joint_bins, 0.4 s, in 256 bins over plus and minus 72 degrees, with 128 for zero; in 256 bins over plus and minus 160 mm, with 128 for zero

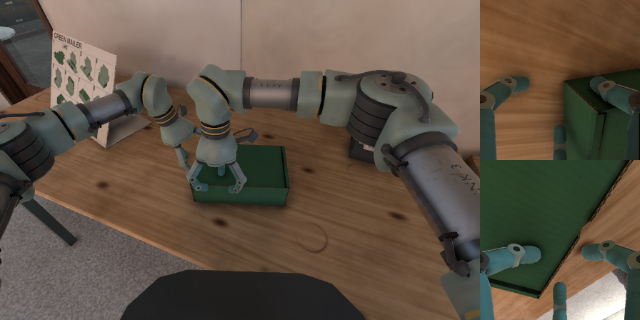R joints 95 3 -95 83 -112 104 49, 467 67 81, -10 1 -100, -99 4 10, 56, tips 0 -34 136, 32 19 138, -32 18 138. L joints 82 33 -85 72 -108 89 -51, 608 155 33, 3 -34 -94, 46 -83 32, 85, tips 0 50 147, 44 -25 147, -44 -25 147. Torso joints 285. Base. Head 2 45. Camera 108 4 523, 71 2 -70, 3 -100 0

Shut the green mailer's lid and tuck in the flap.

132 129 129 128 130 131 126 87 128 131 124 124 125 123 131 126 124 131 129 128 125 129 131 124 118 128 119 123 120 133 122 136 133 122 128 128 128 128 128 128
